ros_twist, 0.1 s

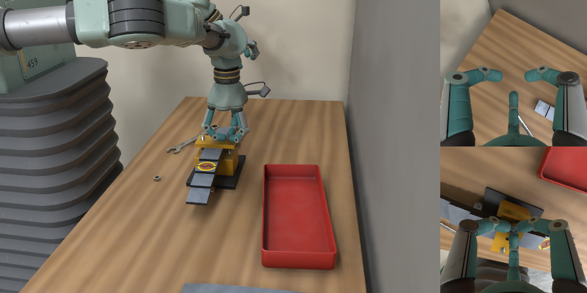R 500 88 932, 0 0 -100, -14 -99 0, 12, tips 0 -14 131, 12 7 131, -12 7 132. L 497 419 1039, 57 25 -78, 75 -55 37, 41, tips 0 28 133, 25 -14 133, -25 -14 133. Base. Camera 698 -824 1368, -21 87 -44, 98 21 -4

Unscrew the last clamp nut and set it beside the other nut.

right_twist: {linear: {x: 0.000, y: 0.000, z: 0.000}, angular: {x: -0.03, y: 0.00, z: 2.01}}
right_gripper: {position: 0.000}
right_thumb: {thumb_x: 0.000, thumb_y: 0.000, thumb_z: 0.000}
right_index: {index_x: 0.000, index_y: 0.000, index_z: 0.000}
right_middle: {middle_x: 0.000, middle_y: 0.000, middle_z: 0.000}
left_twist: {linear: {x: 0.000, y: 0.000, z: 0.000}, angular: {x: 0.00, y: 0.00, z: 0.00}}
left_gripper: {position: 0.041}
left_thumb: {thumb_x: 0.000, thumb_y: 0.000, thumb_z: 0.000}
left_index: {index_x: 0.000, index_y: 0.000, index_z: 0.000}
left_middle: {middle_x: 0.000, middle_y: 0.000, middle_z: 0.000}
cmd_vel: {linear: {x: 0.000, y: 0.000}, angular: {z: 0.00}}
